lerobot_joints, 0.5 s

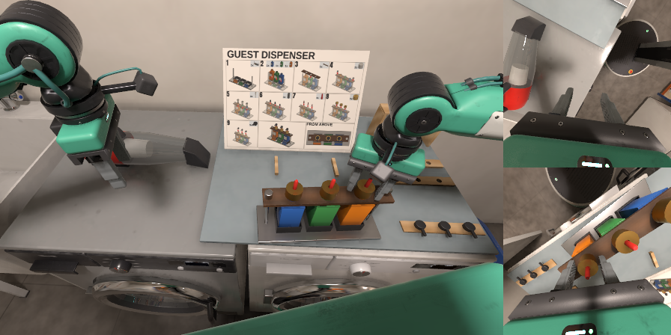R joints 116 75 -112 140 97 -87 100, 367 -309 162, -1 0 -100, 60 80 0, 46. L joints 103 45 -84 124 -74 97 -8, 443 158 251, 0 0 -100, -100 -3 0, 54. Torso joints 632. Base. Camera 130 -16 569, 64 -13 -76, -20 -98 0
{"right_j1.pos": 115.7, "right_j2.pos": 74.9, "right_j3.pos": -111.8, "right_j4.pos": 140.1, "right_j5.pos": 96.9, "right_j6.pos": -87.0, "right_j7.pos": 100.3, "right_grip.pos": 42, "left_j1.pos": 102.9, "left_j2.pos": 44.6, "left_j3.pos": -84.2, "left_j4.pos": 123.9, "left_j5.pos": -74.2, "left_j6.pos": 97.2, "left_j7.pos": -7.8, "left_grip.pos": 49, "t1.pos": 632.0, "forward.pos": 0.0, "left.pos": 0.0, "turn_left.pos": 0.0}

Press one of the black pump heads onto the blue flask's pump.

{"right_j1.pos": 124.7, "right_j2.pos": 79.8, "right_j3.pos": -108.3, "right_j4.pos": 138.2, "right_j5.pos": 106.2, "right_j6.pos": -96.2, "right_j7.pos": 94.9, "right_grip.pos": 42, "left_j1.pos": 102.9, "left_j2.pos": 44.6, "left_j3.pos": -84.2, "left_j4.pos": 123.9, "left_j5.pos": -74.2, "left_j6.pos": 97.2, "left_j7.pos": -7.7, "left_grip.pos": 49, "t1.pos": 631.4, "forward.pos": 0.0, "left.pos": 0.0, "turn_left.pos": 0.0}
